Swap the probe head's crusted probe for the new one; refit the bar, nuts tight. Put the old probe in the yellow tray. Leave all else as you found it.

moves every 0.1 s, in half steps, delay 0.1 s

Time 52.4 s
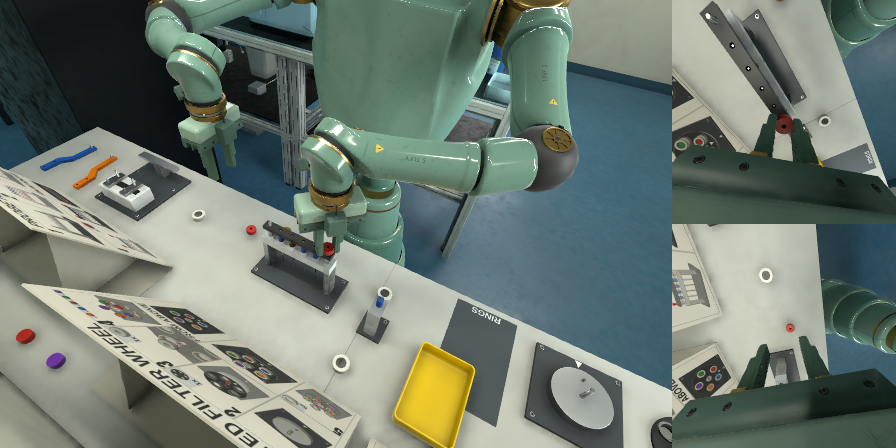C546 R446614395501600500547500588042e411565459 L503626354500600500588500548021e574567353

L500498500501394503500
L500498500499394502500
L500498500500392500500
L500498500499394502500
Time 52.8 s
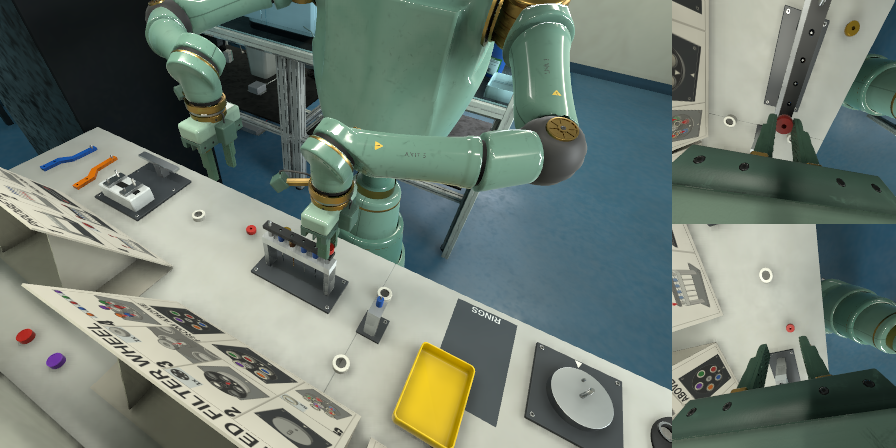C546 R446614395501600500547500588042e411565459 L503626354500600500525500597021e574563352

L500498500499392502500
L500498500501394503500
L500498500501394503500
L500498500502392501500e499488497
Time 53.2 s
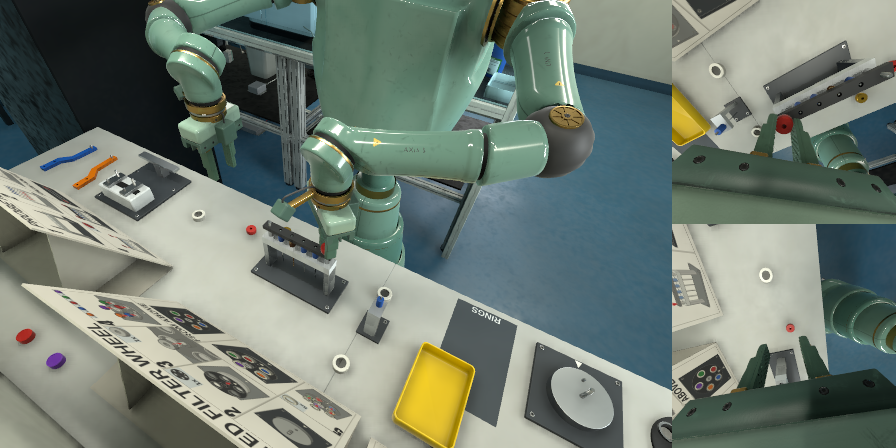C546 R446614395501600500547500588042e411565459 L503626354500600500446500584021e574559351

L500498500502392501500
L500498500501394503500
L500498500499392502500
L500498500499394502500
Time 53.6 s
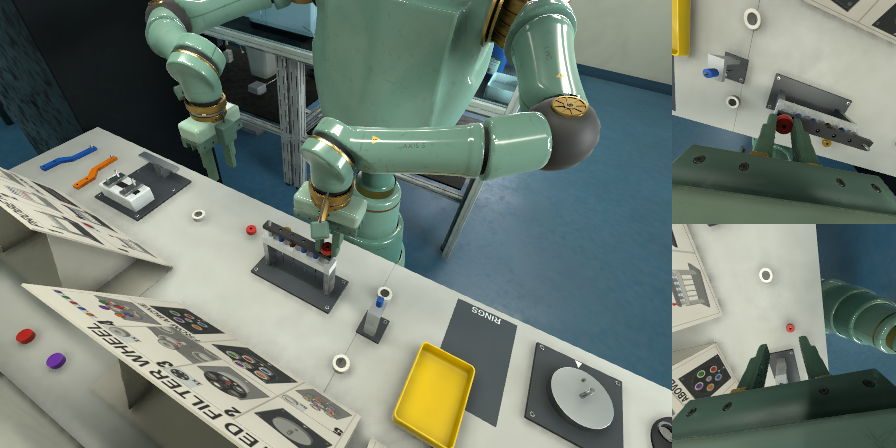C546 R446614395501600500547500588042e411565459 L503626354500600500402500518021e573555351

L500498500501394503500
L500498500501408503515
L500498500499482502510
L500498500500564500500
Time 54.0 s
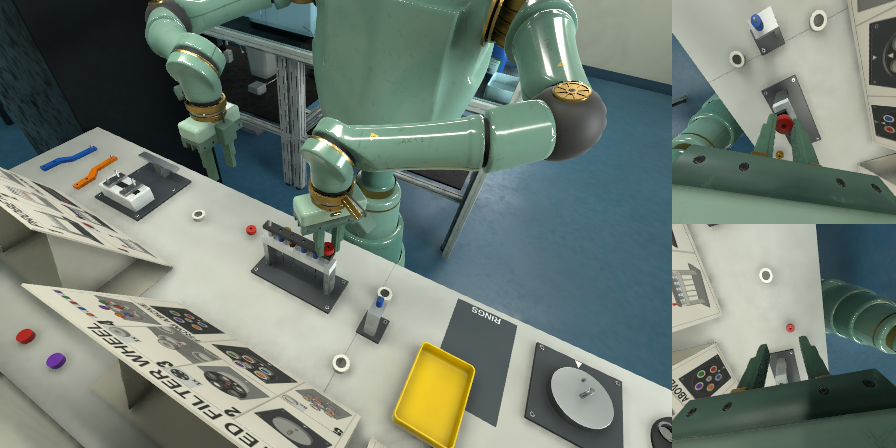C546 R446614395501600500547500588042e411565459 L503626354500600500412500452035e572552351

L502500501500602500500
L502500501500608500500
L502500501498608499500
L500498500498608499500
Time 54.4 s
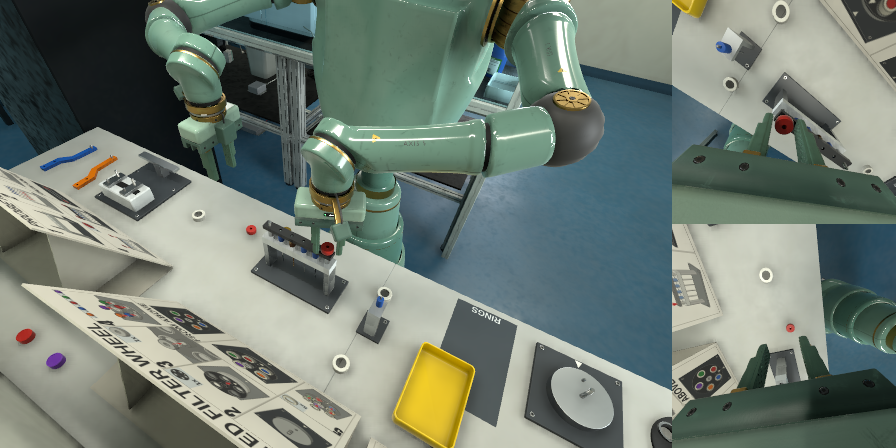C546 R446614395501600500547500588042e411565459 L503626354500600500403500524031e574556351

L499500502500606500500
L500500500500606500500
L502500501498606499500
L502498501498606499500e502524505
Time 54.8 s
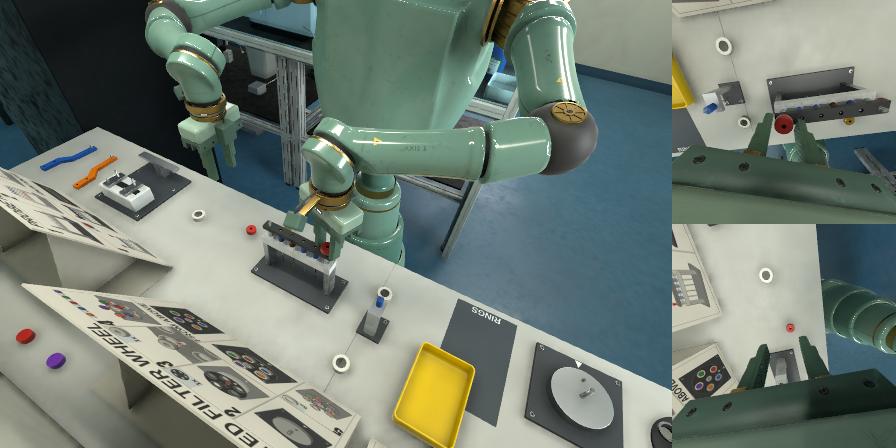C546 R446614395501600500547500588042e411565459 L503626354500600500452500588031e574560352

L502500501498606499500
L500500500498606499500
L500500500498606499500
L499500502498606499500
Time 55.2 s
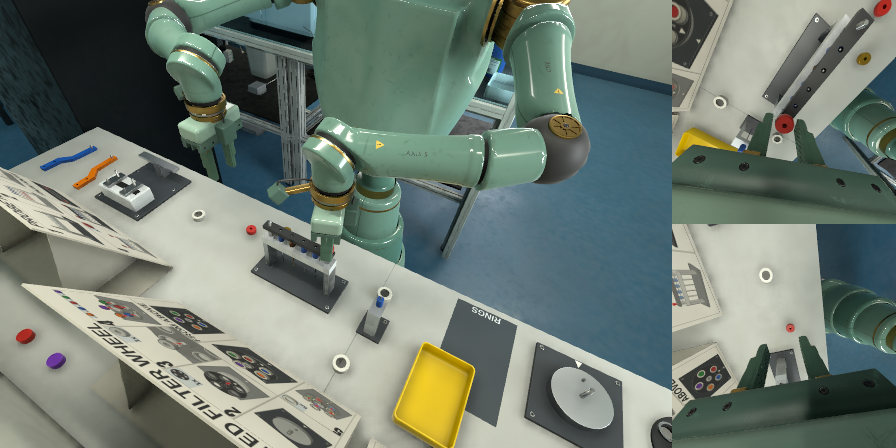C546 R446614395501600500547500588042e411565459 L503626354500600500531500595031e575565353

L500498500498606499500
L502498501501606498500
L500498500501608498500
L499500502498608499500
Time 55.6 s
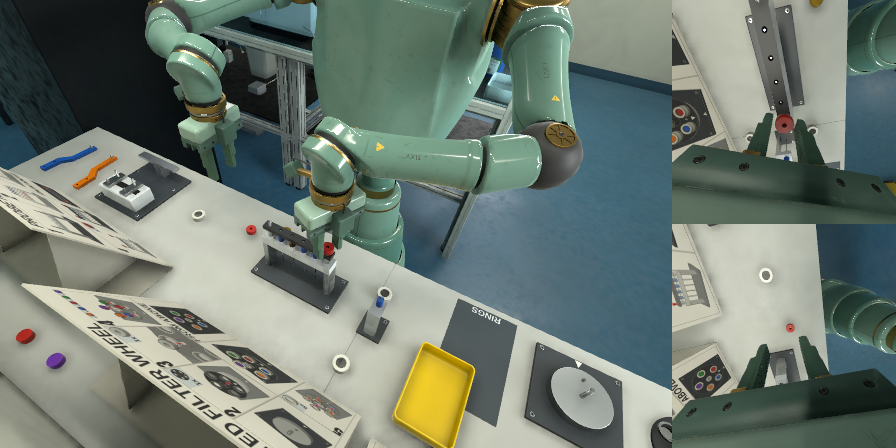C546 R446614395501600500547500588042e411565459 L503625354500600501590499543031e574568354

L499500502497606501500
L502500501498606499500
L502500501500608500500
L500498500500608500500e501524509
